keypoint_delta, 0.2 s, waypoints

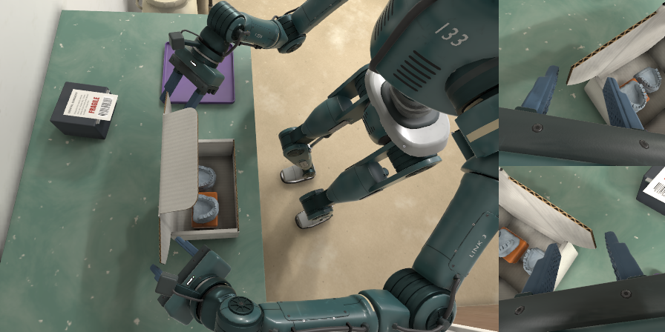R -122 586 372, -54 65 -54, -71 -1 70, 54. L -102 588 43, -59 65 48, 63 -1 78, 54. Base. Camera 744, 8 93 36, 100 -8 0

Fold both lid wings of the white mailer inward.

R494501486498498500499499501 L492499514497500498499500496 B500500500
